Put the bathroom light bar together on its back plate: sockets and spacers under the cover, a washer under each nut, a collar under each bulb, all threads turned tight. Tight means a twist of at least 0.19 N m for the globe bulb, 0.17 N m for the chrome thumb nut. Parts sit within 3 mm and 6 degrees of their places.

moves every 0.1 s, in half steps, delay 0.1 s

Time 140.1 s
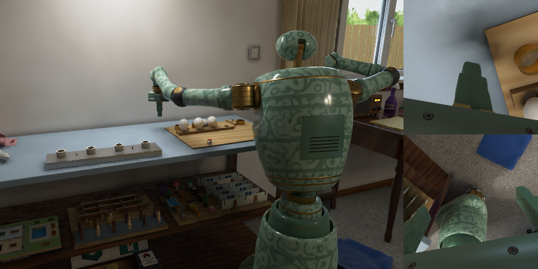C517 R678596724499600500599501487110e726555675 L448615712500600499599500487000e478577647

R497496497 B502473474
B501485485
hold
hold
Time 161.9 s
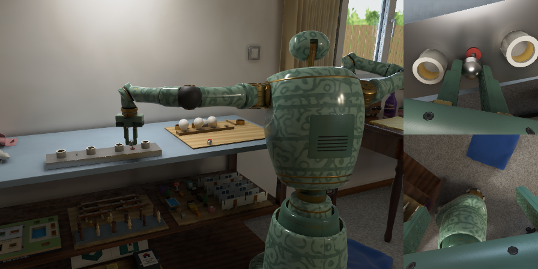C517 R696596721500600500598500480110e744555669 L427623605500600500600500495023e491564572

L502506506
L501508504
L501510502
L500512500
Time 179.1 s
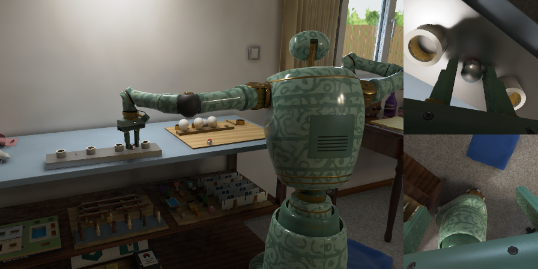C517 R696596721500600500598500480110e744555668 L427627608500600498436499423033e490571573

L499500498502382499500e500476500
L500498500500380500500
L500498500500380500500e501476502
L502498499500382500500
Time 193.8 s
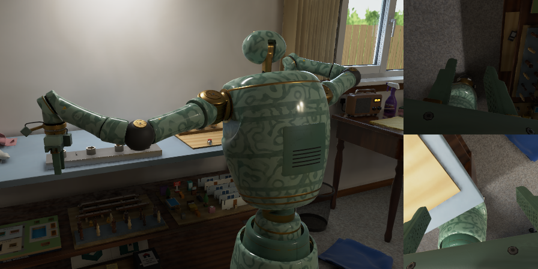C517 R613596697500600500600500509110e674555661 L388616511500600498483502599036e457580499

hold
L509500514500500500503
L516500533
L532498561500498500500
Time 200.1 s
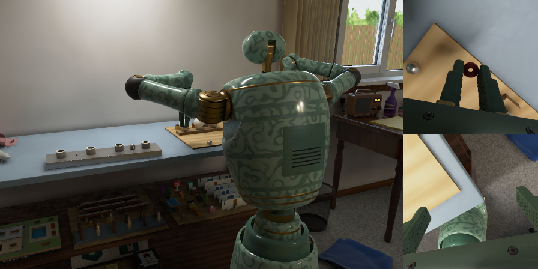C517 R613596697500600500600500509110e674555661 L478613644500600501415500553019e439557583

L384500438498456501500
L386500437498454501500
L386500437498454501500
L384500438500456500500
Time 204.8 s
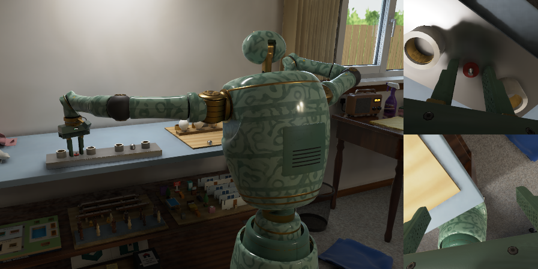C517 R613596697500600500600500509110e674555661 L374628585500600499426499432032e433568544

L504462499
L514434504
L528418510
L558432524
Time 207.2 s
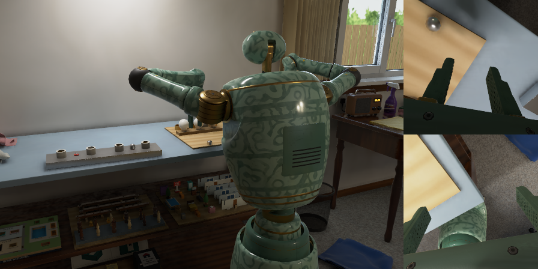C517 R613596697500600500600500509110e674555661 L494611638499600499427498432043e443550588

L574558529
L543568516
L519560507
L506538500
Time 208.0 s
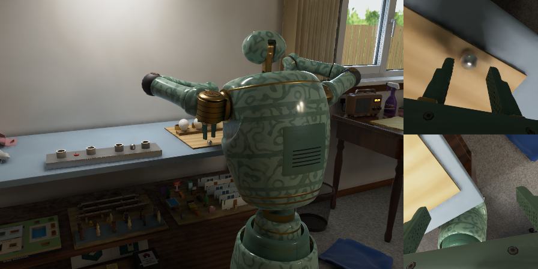C517 R613596697500600500600500509110e674555661 L510626645500600500426499432043e452557605

L504510499499508498500
L504522501499514498500
L504528501500516500500
L502528499502516499500
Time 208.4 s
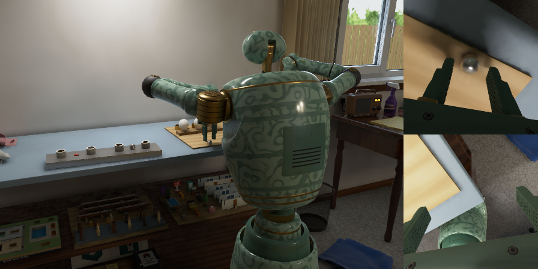C517 R613596697500600500600500509110e674555661 L511630645500600499422500437043e452559606

L502518499502510499500
L500508500
L500502500
hold
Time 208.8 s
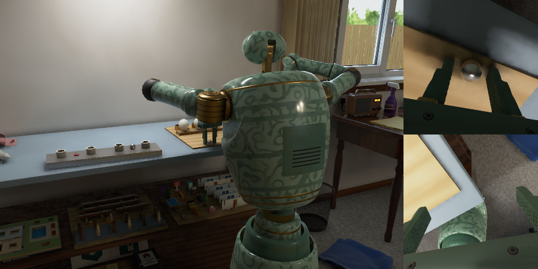C517 R613596697500600500600500509110e674555661 L511633646501600500418500442043e452563606

L499500498500500500460
L499500498500500500460
L500498500500500500466
hold
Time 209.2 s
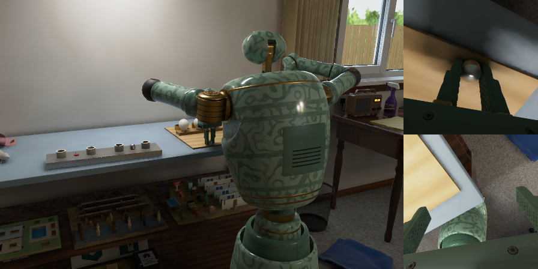C517 R613596697500600500600500509110e674555661 L511633645501600500418500442023e452563606

hold
hold
L501484497
L497466497
L477448488500494500500
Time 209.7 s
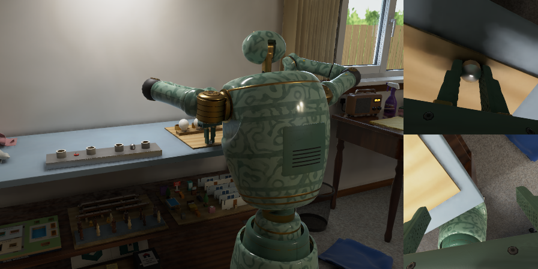C517 R613596697500600500600500509110e674555661 L511631645501600500418500442023e452562606

L453440477500486500500
L424448463500470500500
L402464453498456501500e444482402
L390478449498446501500e445498389
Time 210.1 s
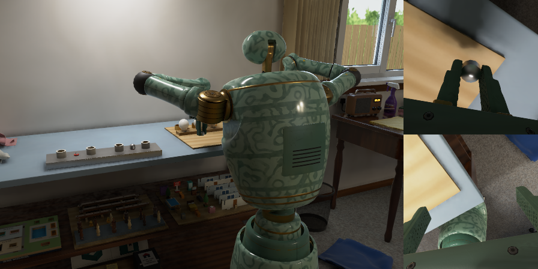C517 R613596697500600500600500510110e674555661 L499620640501600501429501430023e446554595

L385488446498442501500
L387496445498440501500
L385500446498440501500
L385500448498440501500
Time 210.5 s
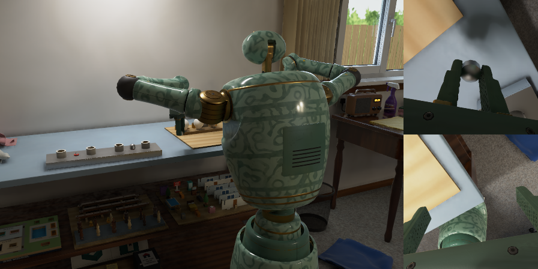C517 R613596697500600500600500509110e674555661 L478618630501600501459501409023e435555571

L385500446498440501500
L385500448499440503500
L385502448499440503500
L385500448498440501500
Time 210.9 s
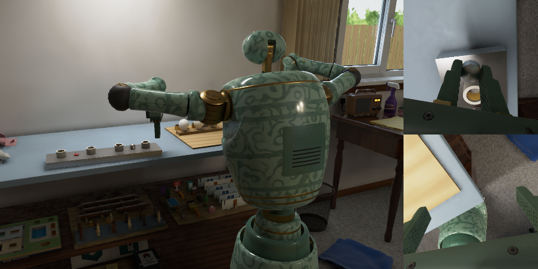C517 R613596697500600500600500509110e674555661 L450618618501600501508501400023e433560549

L385500446498442501500
L385500446499440503500
L385500446499440503500
L383500446498440501500
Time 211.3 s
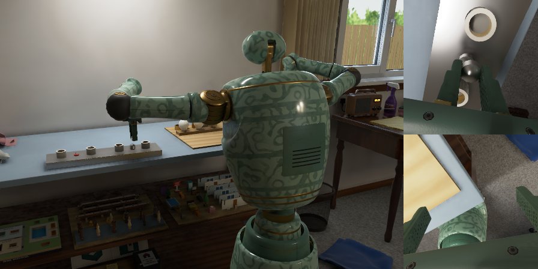C517 R613596697500600500600500509110e674555661 L426618606501600501550500413023e435565535

L383500446498440501500
L385502446499440503500
L385500448499442503500
L383500446499444503500
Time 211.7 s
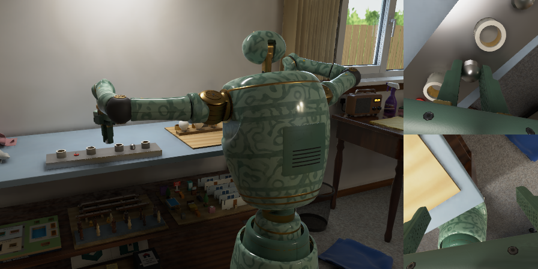C517 R613596697500600500600500509110e674555661 L402618595501600501582499443023e436567531

L385502448499450503500
L395502451499464503500e489482537
L412502458499480503500e491480545
L441508472499492504500
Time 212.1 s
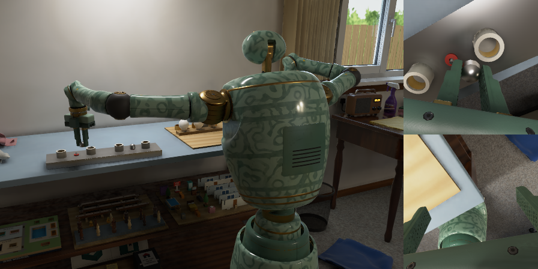C517 R613596697500600500600500509110e674555661 L379618585502600501596499471023e434565537

L471520486
L490518495
L497510499
hold
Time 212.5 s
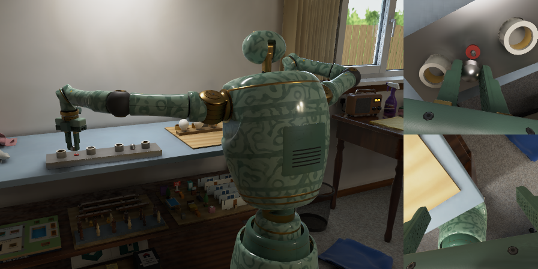C517 R613596697500600500600500509110e674555661 L373621582500600500596500472023e434564542

L502504499
hold
hold
L499498498
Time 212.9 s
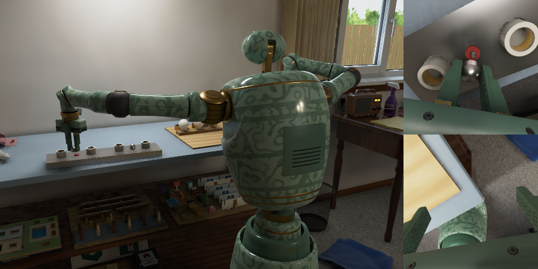C517 R613596697500600500600500509110e674555661 L373622582500600500596500472023e434565542

hold
L500498500
L501500504
L504502507
L505502509
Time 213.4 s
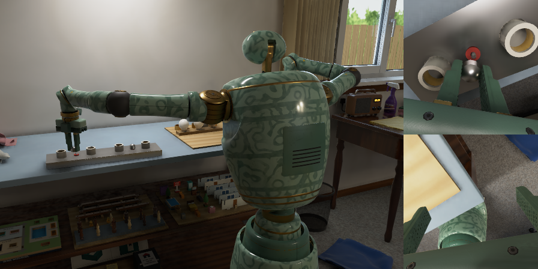C517 R613596697500600500600500509110e674555661 L373623583500600500596500472023e433565542

L505502509498500501500
L503504510
L502506508
L501508504
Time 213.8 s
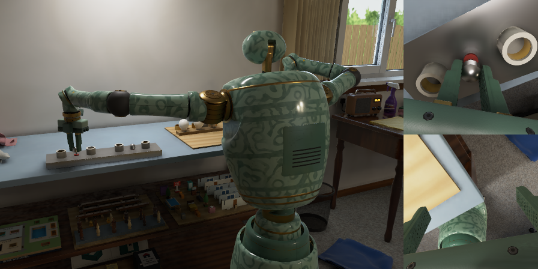C517 R613596697500600500600500509110e674555661 L374623584500600499596500472023e433565543

L503510501
L502510499
L499510498
hold
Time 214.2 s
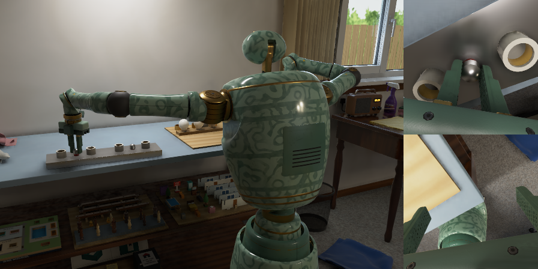C517 R613596697500600500600500509110e674555661 L374626585500600499596500472023e433565544

L499502498
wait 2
L499502498498548501500
L499502498498596501500
L499502498500616500500
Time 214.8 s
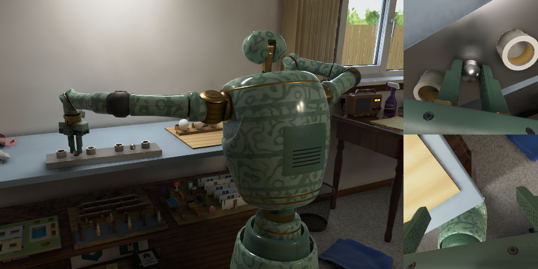C517 R613596697500600500600500509110e674555661 L374626585500600499595500468023e433565544

L499502498500620500500
L499502498500620500500
L497502499500620500500
L498502501501620502500e501498497
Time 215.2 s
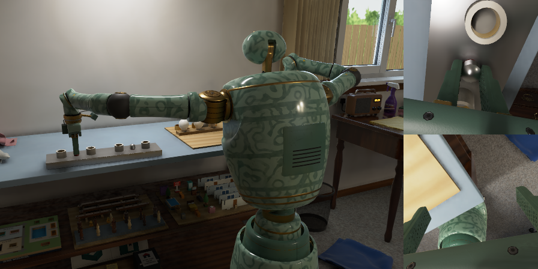C517 R613596697500600500600500509110e674555661 L374626585500600499528499404023e433567544

L498502501501620502500
L498502501501620502500
L498502501501620502500
L498502501500618500500
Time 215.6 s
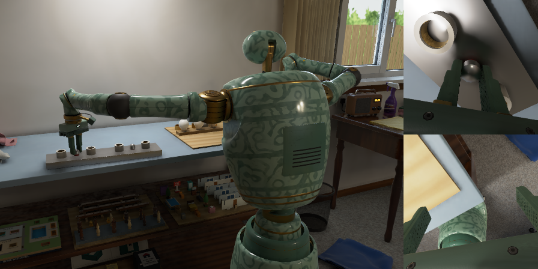C517 R613596697500600500600500509110e674555661 L374626585499600499444499417023e433567543

L500502500501618502500
L500502500501620502500
L500502500500620500500e502498499
L500502500501618502500
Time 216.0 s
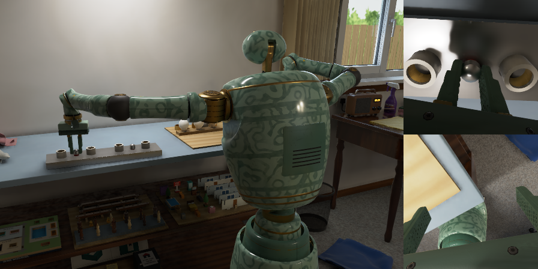C517 R613596697500600500600500510110e674555661 L374626585500600500400500491023e433568543

L500502500501618502500
L500502500501618502500
L500502500501618502500
L500502500501620502500
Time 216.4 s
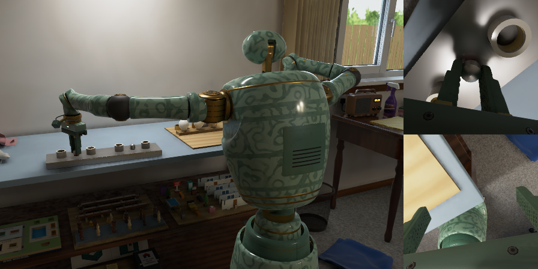C517 R613596697500600500600500509110e674555661 L374626585500600500422500563023e433568543

L500502500500620500500
L500502500502618499500e502498499
L500502500502618499500
L500502500500620500500
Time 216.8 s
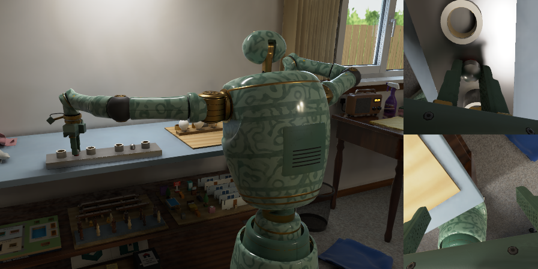C517 R613596697500600500600500509110e674555661 L374626585500600499510501600023e433569544

L500502500501612502500
L500502500502568499500
L501502497502524499500
hold
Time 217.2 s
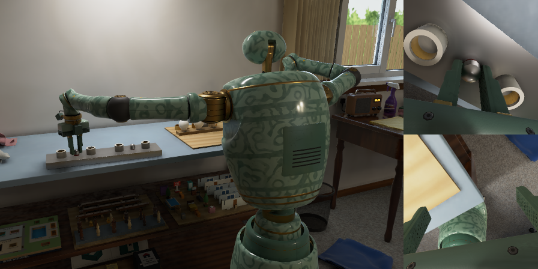C517 R613596697500600500600500509110e674555661 L374626585500600499574501568023e433569544

L500502500500500500500
hold
L500500500
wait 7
L500500500500500500510
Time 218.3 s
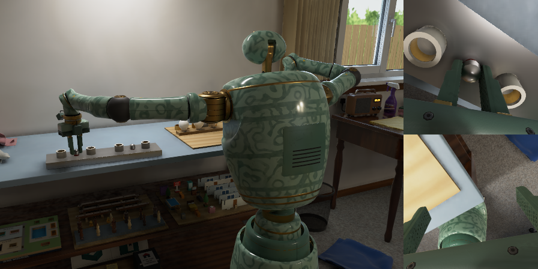C517 R613596697500600500600500509110e674555661 L374626585500600499575501566023e433569544

hold
L501502497500490500500
L501502497500452500500
L499500498500412500500
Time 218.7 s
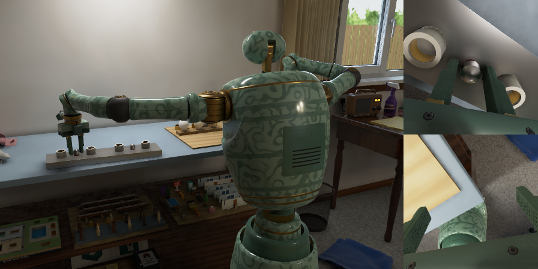C517 R613596697500600500600500509110e674555661 L374627585500600499573501568033e433570544

L500498500500392500500
L502498499500388500500
L502498499499390498500
L499500498499388498500
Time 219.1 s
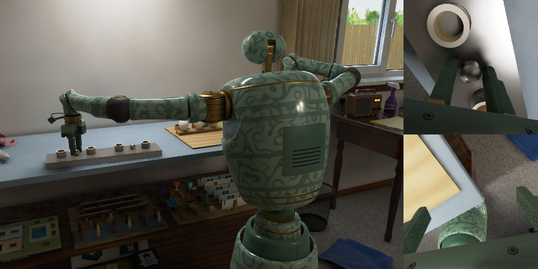C517 R613596697500600500600500509110e674555661 L374627585500600499510501600033e433570543

L500500500500390500500
L500500500500390500500e501492497
L499498498500388500500
L500498500500388500500
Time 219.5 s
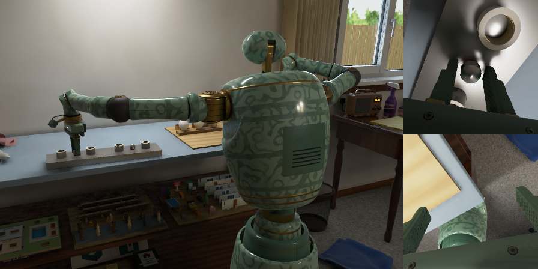C517 R613596697500600500600500509110e674555661 L374627585500600499433500575033e433569543

L502500499500390500500
L502500499499388498500
L501498497499388498500
L499498498500390500500
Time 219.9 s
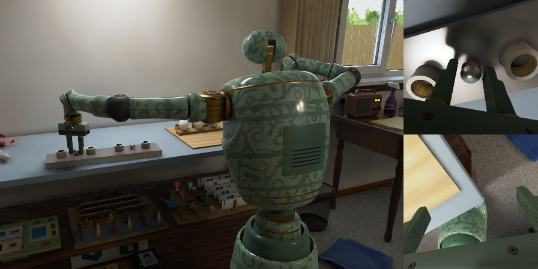C517 R613596697500600500600500509110e674555661 L374627585499600499400499501033e433569543

L500498500500388500500
L500500500500388500500e499492503
L502500499500388500500
L502498499502388499500
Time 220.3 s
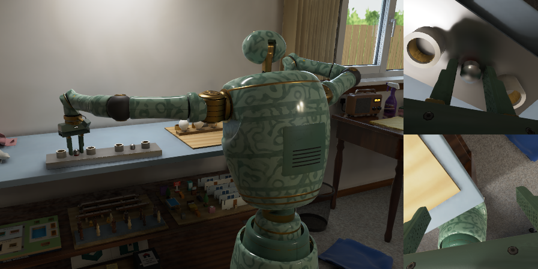C517 R613596697500600500600500509110e674555661 L374627585499600499432499427033e433568543

L501498497500390500500
L499498498500388500500
L500500500500388500500
L500500500500390500500
